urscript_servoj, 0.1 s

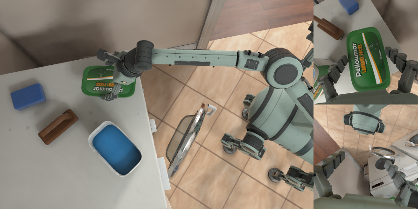R joints 137 16 -85 100 -42 98 -91, 331 40 1066, 0 0 -100, 0 100 0, 116. L joints 120 -9 130 50 45 52 1, 812 390 947, 49 27 -83, 49 -87 0, 111. Torso joints 241. Camera 510 546 1730, 14 -22 -97, -84 -54 0
servoj([2.3872, 0.2850, -1.4911, 1.7400, -0.7365, 1.7077, -1.5914]) # right
rq_move(0) # right
servoj([2.0899, -0.1621, 2.2762, 0.8791, 0.7867, 0.9019, 0.0249]) # left
rq_move(10) # left
set_torso([0.241])

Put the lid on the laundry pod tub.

servoj([2.3872, 0.2846, -1.4914, 1.7410, -0.7374, 1.7067, -1.5910]) # right
servoj([2.1781, -0.1263, 2.2383, 0.9783, 0.9421, 0.9412, -0.3170]) # left
rq_move(37) # left
